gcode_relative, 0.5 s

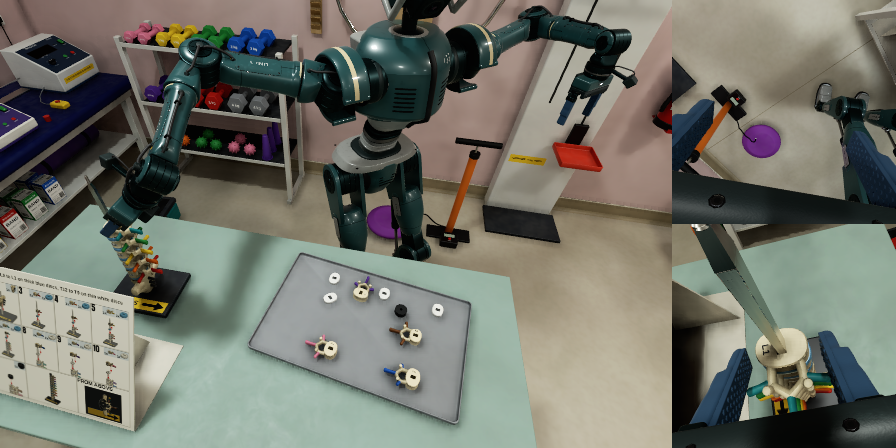R 88 -790 268, -45 -55 -71, -77 64 0, 57. L 293 469 313, 1 0 -100, 0 -100 0, 110. Base. Camera 820 -665 840, -61 36 -70, 49 87 2

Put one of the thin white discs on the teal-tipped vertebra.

T1 G91 G1 X38.0 Y54.7 Z43.5 A0.0 B0.4 C-0.7 S52.5
